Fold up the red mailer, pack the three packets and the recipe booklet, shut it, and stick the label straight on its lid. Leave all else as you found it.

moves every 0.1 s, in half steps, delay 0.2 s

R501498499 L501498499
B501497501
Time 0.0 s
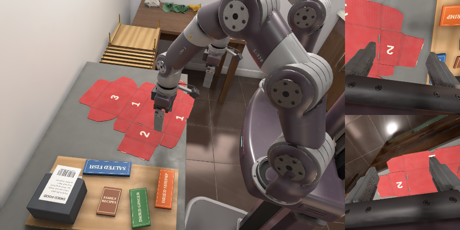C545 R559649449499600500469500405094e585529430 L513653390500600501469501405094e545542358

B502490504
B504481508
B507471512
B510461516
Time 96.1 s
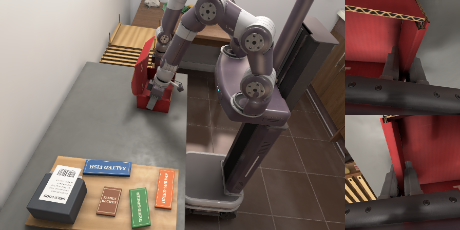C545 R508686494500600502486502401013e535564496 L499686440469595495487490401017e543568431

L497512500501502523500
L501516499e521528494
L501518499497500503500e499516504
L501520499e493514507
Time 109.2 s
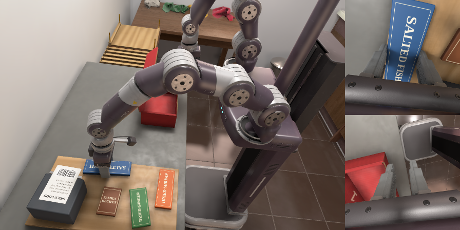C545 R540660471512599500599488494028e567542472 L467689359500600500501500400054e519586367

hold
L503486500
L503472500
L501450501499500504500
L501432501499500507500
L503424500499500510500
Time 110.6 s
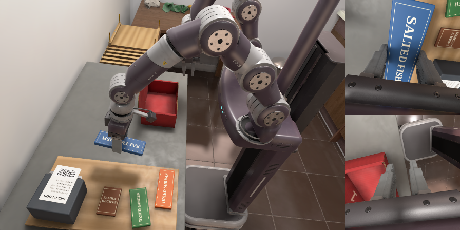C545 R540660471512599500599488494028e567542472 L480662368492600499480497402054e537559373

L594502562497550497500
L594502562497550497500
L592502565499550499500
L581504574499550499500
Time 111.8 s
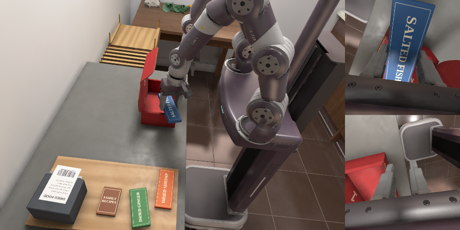C545 R540660471512599500599488494028e567542471 L519665421492600499404492474054e557550400

L504504605501528499500
L503504566501516499500
hold
hold
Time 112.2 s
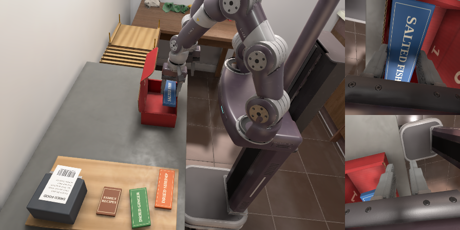C545 R540660471512599500599488494028e567542471 L519665444492600499400492503054e556555412

hold
L504498498501500501500
L503498500
L492510501
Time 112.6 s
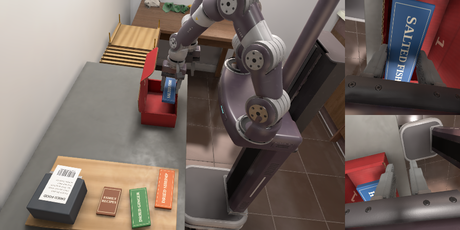C545 R540660471512599500599488494028e567542472 L519666447493600500400493505054e556556414

L475532502
L473550500
L482562500
L492566501
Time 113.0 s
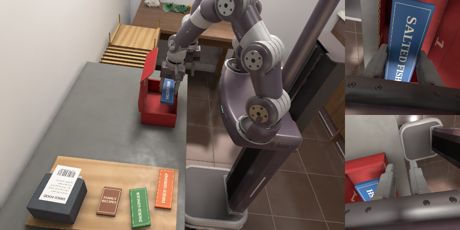C545 R540660471512599500599488494028e567542472 L517669447492600500400492505054e553559415

L497568497
L499556499
L500538497
L499520499
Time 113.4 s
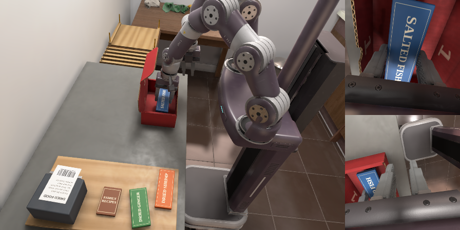C545 R540660471512599500599488494028e567542472 L514684448493600500400493505054e547569420

L501512499
L501508499
hold
hold
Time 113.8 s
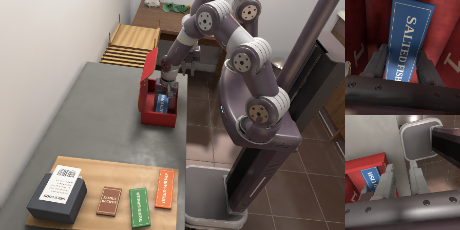C545 R540660471512599500599488494028e567542472 L513690447492600500400492505054e544573422

hold
hold
hold
L501498496
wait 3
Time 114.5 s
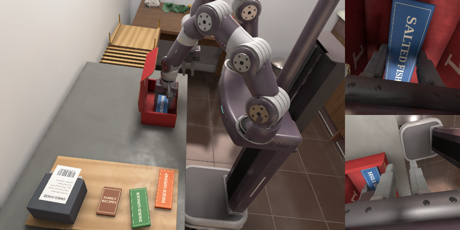C545 R540660471512599499599488494028e567542472 L513691447492600500400492505054e544573422

L501500499
L501502499
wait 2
L501502499500500500511
L501500499
L504498498
L504490498
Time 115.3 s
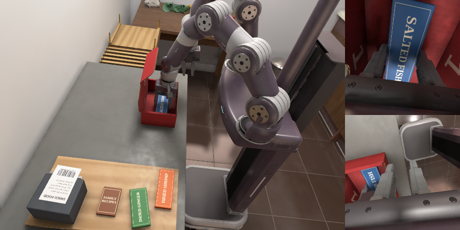C545 R540660471512599500599488494028e567542472 L513690447492600500400492505059e544573422

L505462497
L507432498
L507418498
L510418498
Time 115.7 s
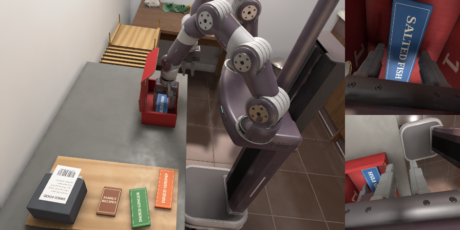C545 R540660471512599499599488494028e567542472 L513687447493600500400493505065e545571421

L523426499
L535438491
L526462456
L511484419500500497500
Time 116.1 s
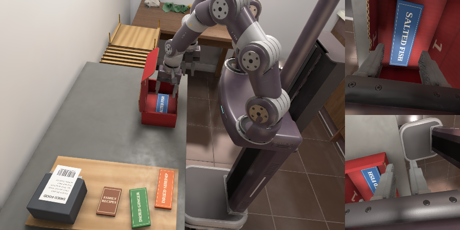C545 R540660471512599499599488494028e567542472 L516670447492600500400492505065e553560415

L502494401
L501496397498502496500
L502496398
L502496398500500497500
